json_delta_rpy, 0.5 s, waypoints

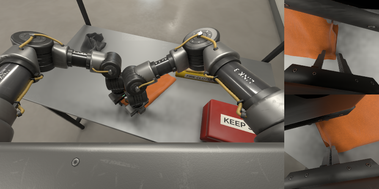R 378 26 21, 10 2 -100, 67 -75 5, 3. L 437 103 14, 4 -4 -100, -66 75 -5, 39. Base. Head 0 61. Camera 116 0 673, 48 0 -87, 0 -100 0

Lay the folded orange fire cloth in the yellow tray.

{"right": {"position": {"x": 0.0, "y": 0.3, "z": -0.1}, "grip": 0.00}, "left": {"position": {"x": 2.3, "y": -2.1, "z": -1.7}, "grip": 0.26}, "base": {"forward": 0.1, "left": 0.0, "turn_left": 0.0}}
